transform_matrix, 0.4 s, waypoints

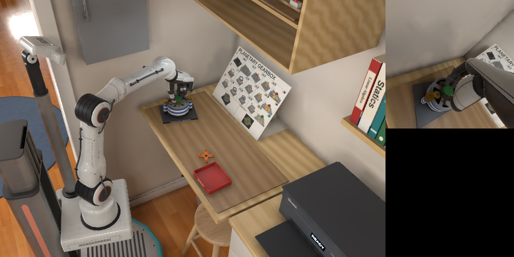R 496 444 110, 0 1 -100, 70 71 1, 29, tips 22 40 176, 33 90 178, 9 91 177, -14 57 84, -30 57 76. Base. Camera 215 -1037 1245, 18 73 -67, 97 -23 1
matrix: -0.713 0.701 0.004 0.496 0.701 0.713 0.005 0.444 0.001 0.006 -1.000 0.110; gripper: 0.029; thumb: 0.022 0.040 0.176; index: 0.033 0.090 0.178; middle: 0.009 0.091 0.177; ring: -0.014 0.057 0.084; little: -0.030 0.057 0.076
base: 0.000 0.000 0.000

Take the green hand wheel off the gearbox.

matrix: -0.713 0.701 0.004 0.508 0.701 0.713 0.006 0.412 0.001 0.006 -1.000 0.128; gripper: 0.014; thumb: 0.022 0.050 0.174; index: 0.033 0.086 0.176; middle: 0.009 0.087 0.176; ring: -0.014 0.059 0.080; little: -0.030 0.059 0.073
